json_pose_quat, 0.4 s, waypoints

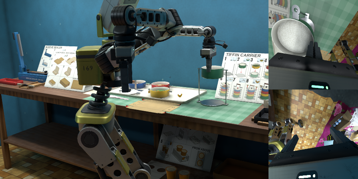R 160 -553 1116, 0 0 -100, 0 -100 0, 110. L 521 299 991, 0 1 -100, -45 -90 -1, 4. Base. Camera 279 -1590 1349, -9 97 -23, 100 8 -5
{"right": {"position": [0.160, -0.553, 1.116], "rotation": [0.000, 1.000, 0.000, 0.000], "gripper": 0.110}, "left": {"position": [0.521, 0.299, 0.991], "rotation": [0.003, -0.974, 0.229, 0.002], "gripper": 0.004}, "base": [0.000, 0.000, 0.000]}

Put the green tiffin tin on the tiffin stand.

{"right": {"position": [0.160, -0.554, 1.116]}, "left": {"position": [0.520, 0.299, 0.904], "rotation": [0.007, -0.974, 0.228, 0.001], "gripper": 0.000}}
